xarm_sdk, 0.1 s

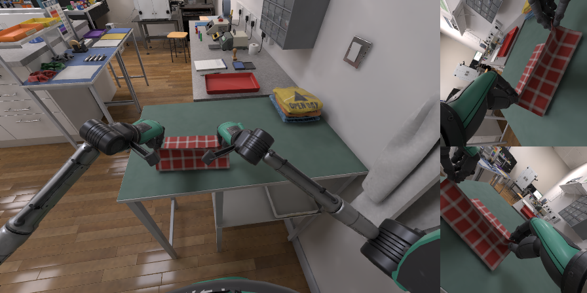R 495 -83 995, 32 2 -95, 92 22 32, 0, tips 16 44 123, 21 55 125, 4 51 125, -13 47 122, -27 50 109. L 515 135 1002, 28 11 -95, -80 57 -17, 0, tips 13 -45 124, 17 -54 126, 4 -51 126, -13 -47 122, -28 -49 109. Base. Head -8 45. Camera 92 -11 1422, 68 -10 -73, -14 -99 0
right.set_servo_cartesian([494.9, -83.5, 994.7, 161.6, 3.0, 102.4])
right.set_gripper_position(0)
right.move_thumb(16.1, 44.0, 123.2)
right.move_index(21.5, 55.4, 125.2)
right.move_middle(4.3, 50.6, 125.4)
right.move_ring(-12.6, 47.4, 121.8)
right.move_little(-27.2, 49.9, 109.2)
left.set_servo_cartesian([515.3, 135.4, 1002.3, -169.7, 14.5, -123.1])
left.set_gripper_position(0)
left.move_thumb(12.9, -45.3, 124.5)
left.move_index(16.7, -54.2, 126.2)
left.move_middle(3.9, -50.6, 125.8)
left.move_ring(-12.8, -46.9, 121.7)
left.move_little(-27.9, -48.8, 109.3)
base.move(0.0, 0.0, 0.0)
head.move(-8.0, 45.0)

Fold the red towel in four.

right.set_servo_cartesian([511.5, -86.2, 990.8, 166.3, 2.8, 103.1])
right.set_gripper_position(1)
right.move_thumb(18.3, 68.1, 111.0)
right.move_index(20.1, 42.0, 119.2)
right.move_middle(4.8, 42.4, 120.9)
right.move_little(-27.6, 50.0, 109.2)
left.set_servo_cartesian([532.5, 134.7, 999.0, -173.3, 14.8, -124.0])
left.move_thumb(18.8, -73.8, 110.7)
left.move_index(19.7, -34.8, 118.1)
left.move_middle(4.7, -42.0, 121.2)
base.move(0.1, 0.0, 0.0)
